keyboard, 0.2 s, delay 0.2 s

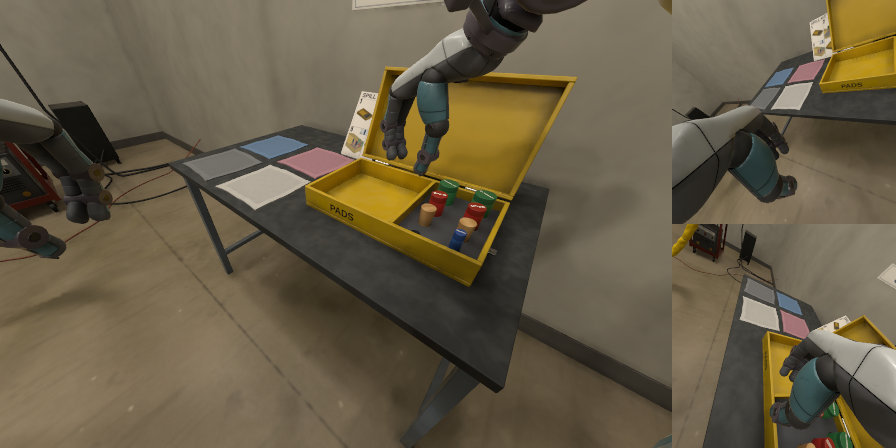R 122 149 380, 0 100 -1, -39 1 92, 49, tips 22 23 153, 30 92 154, 6 93 155. L -301 158 204, 0 100 1, 13 1 -99, 40, tips 22 -28 153, 30 -88 154, 6 -88 154. Base. Head -22 38. Camera 440, 0 61 79, 100 0 0

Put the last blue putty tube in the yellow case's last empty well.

R> x1 B 25 28 -2.5
